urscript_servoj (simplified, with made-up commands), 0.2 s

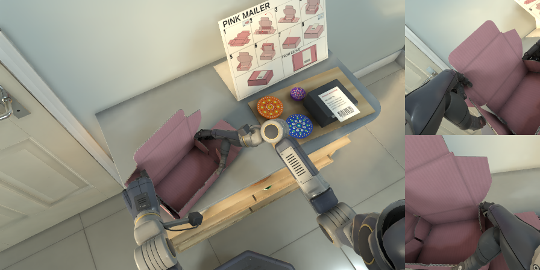R joints 33 21 -36 85 61 -68 13, 510 -53 45, -20 79 -58, 98 16 -11, 96, tips 25 -25 115, 22 129 111, 3 131 115, -12 122 112, -28 117 93. L joints 85 -12 -91 130 -7 -67 -8, 465 139 142, 42 -3 -91, -90 9 -43, 48, tips 15 -3 124, 15 -90 126, 6 -43 75, -10 -40 66, -21 -39 60. Torso joints 551. Base. Camera 166 83 915, 43 -17 -89, -46 -88 -6
right: servoj([0.5743, 0.3609, -0.6333, 1.4865, 1.0617, -1.1955, 0.2214])
right: rq_move(0)
right: set_thumb([0.025, -0.025, 0.115])
right: set_index([0.022, 0.129, 0.111])
right: set_middle([0.003, 0.131, 0.115])
right: set_ring([-0.012, 0.122, 0.112])
right: set_little([-0.028, 0.117, 0.093])
left: servoj([1.4833, -0.2082, -1.5847, 2.2650, -0.1177, -1.1729, -0.1404])
left: rq_move(127)
left: set_thumb([0.015, -0.003, 0.124])
left: set_index([0.015, -0.090, 0.126])
left: set_middle([0.006, -0.043, 0.075])
left: set_ring([-0.010, -0.040, 0.066])
left: set_little([-0.021, -0.039, 0.060])
set_torso([0.551])
set_base([0.000, 0.000, 0.0000])

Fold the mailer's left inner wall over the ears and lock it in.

right: servoj([0.5747, 0.3525, -0.6341, 1.4832, 1.0658, -1.1879, 0.2028])
right: set_thumb([0.021, -0.021, 0.117])
right: set_index([0.021, 0.123, 0.115])
right: set_middle([0.003, 0.132, 0.114])
right: set_little([-0.028, 0.118, 0.092])
left: servoj([1.4873, -0.2140, -1.5931, 2.2611, -0.1235, -1.1690, -0.1407])
left: rq_move(124)
left: set_thumb([0.016, -0.003, 0.125])
left: set_index([0.015, -0.092, 0.126])
left: set_middle([0.006, -0.044, 0.074])
left: set_ring([-0.010, -0.040, 0.067])
left: set_little([-0.020, -0.039, 0.060])
